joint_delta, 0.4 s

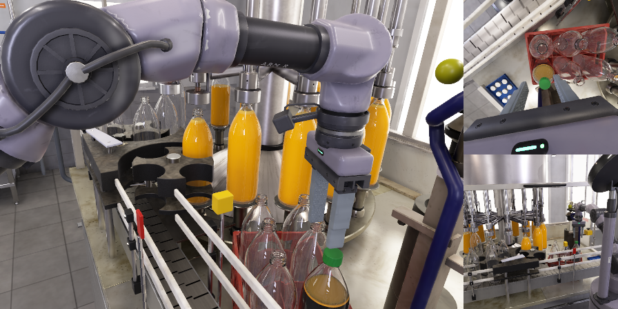R joints 5 43 52 -31 100 164, 615 -54 345, 3 -1 -100, 34 94 0, 56. Torso joints 172. Camera 259 -340 636, 49 79 -38, 86 -51 4

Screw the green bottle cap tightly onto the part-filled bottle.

R499471535501498501499
